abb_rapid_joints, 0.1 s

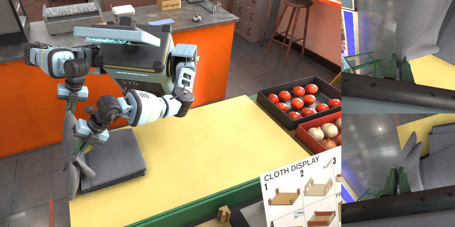R joints 150 25 -95 97 -83 106 33, 525 -148 1040, 22 -31 -93, -53 76 -38, 6. L joints 124 13 -67 62 85 -68 -97, 709 -10 1030, 40 -56 -73, -41 60 -69, 8. Torso joints 324. Base. Camera 1216 482 1702, -74 -21 -64, -24 97 -3
T_ROB_R: MoveAbsJ [150.3,25.0,-95.1,97.1,-83.0,106.4,33.4], vmax, fine, tool0;
T_ROB_R: g_MoveTo 6.2;
T_ROB_L: MoveAbsJ [124.0,12.8,-67.3,61.9,84.8,-67.7,-97.5], vmax, fine, tool0;
T_ROB_L: g_MoveTo 7.6;
Set_torso [323.7];
Set_base [0.0,0.0,0.0];

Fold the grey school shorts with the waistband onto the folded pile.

T_ROB_R: MoveAbsJ [149.9,24.9,-95.3,97.8,-83.2,106.1,34.3], vmax, fine, tool0;
T_ROB_R: g_MoveTo 5.5;
T_ROB_L: MoveAbsJ [123.4,13.7,-67.4,63.4,84.4,-67.3,-97.0], vmax, fine, tool0;
T_ROB_L: g_MoveTo 4.1;
Set_base [0.1,-0.1,0.0];
